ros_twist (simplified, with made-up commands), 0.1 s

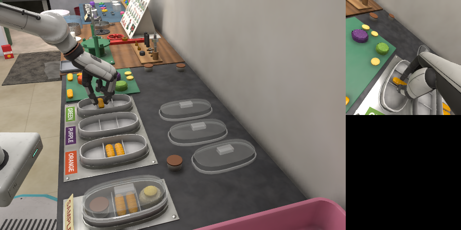R 416 220 42, -9 -3 -100, 95 29 -10, 5, tips 21 48 177, 23 85 178, 10 63 92, -14 60 81, -31 59 74. Base. Camera 666 -704 563, 1 84 -54, 100 -1 1

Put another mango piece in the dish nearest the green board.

twist: {linear: {x: 0.000, y: 0.000, z: -0.019}, angular: {x: 0.00, y: 0.00, z: 0.00}}
gripper: {position: 0.000}
thumb: {thumb_x: -0.008, thumb_y: -0.030, thumb_z: 0.010}
index: {index_x: 0.000, index_y: 0.030, index_z: 0.010}
middle: {middle_x: 0.000, middle_y: 0.000, middle_z: 0.000}
ring: {ring_x: 0.000, ring_y: 0.000, ring_z: 0.000}
little: {little_x: 0.000, little_y: 0.000, little_z: 0.000}
cmd_vel: {linear: {x: 0.000, y: 0.000}, angular: {z: 0.00}}
